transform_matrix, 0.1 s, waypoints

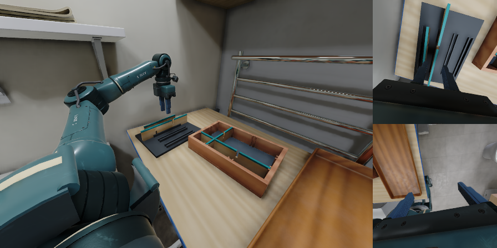R 349 -331 324, 0 0 -100, 0 -100 0, 110. L 392 553 129, 0 0 -100, 1 -100 0, 36. Base. Head 48 29. Camera 90 67 362, 59 65 -48, 74 -67 0
right matrix: 1.000 0.000 0.000 0.349 0.000 -1.000 0.000 -0.331 0.000 0.000 -1.000 0.324; gripper: 0.110
left matrix: 1.000 0.011 -0.003 0.392 0.011 -1.000 0.003 0.553 -0.003 -0.003 -1.000 0.129; gripper: 0.036
base: 0.000 0.000 0.000
head: 0.836 0.506

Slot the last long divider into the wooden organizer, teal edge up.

left matrix: 1.000 0.015 -0.004 0.393 0.015 -1.000 0.002 0.552 -0.004 -0.002 -1.000 0.126; gripper: 0.022
head: 0.832 0.504
